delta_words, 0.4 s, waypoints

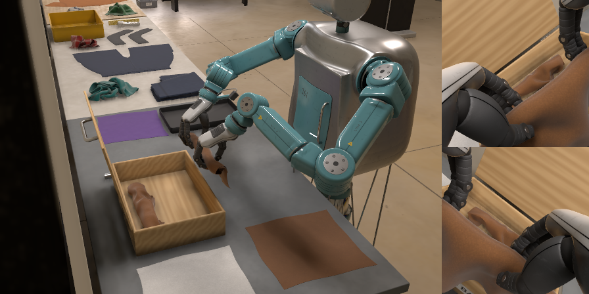R -76 705 1300, 7 98 -19, -89 -2 -45, 18, tips 16 31 124, 21 65 126, 4 63 126. L -32 705 1187, -7 98 19, 96 1 26, 18, tips 17 -32 124, 23 -66 126, 4 -64 125. Base. Camera 1736, 0 48 87, 100 0 0

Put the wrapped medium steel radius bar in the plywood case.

R right 0 tipaway 0 close 14t503533485i499475490m500488495 L up 1 tipaway 0 close 15t502465484i498525491m500511496 B510500500
